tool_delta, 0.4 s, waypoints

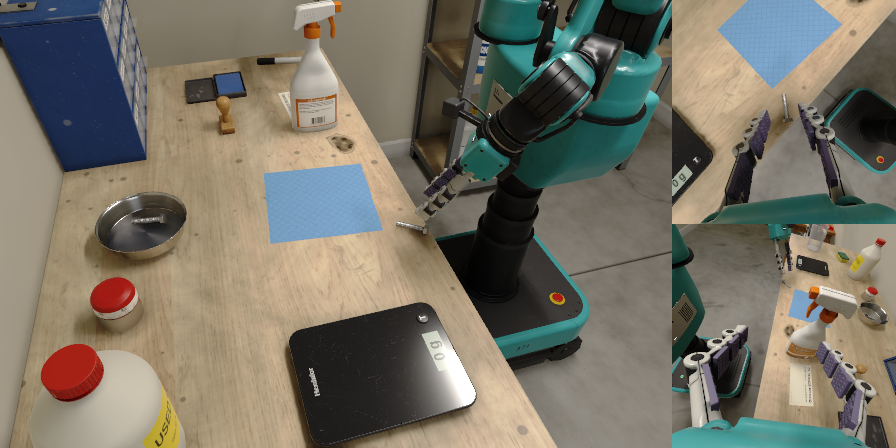R 13 366 1089, 20 57 -79, -97 0 -25, 100. L 158 534 619, -46 87 19, 37 0 93, 44. Camera 615, 0 69 72, 100 0 0

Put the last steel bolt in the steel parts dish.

R500500500 L492499559494500511500
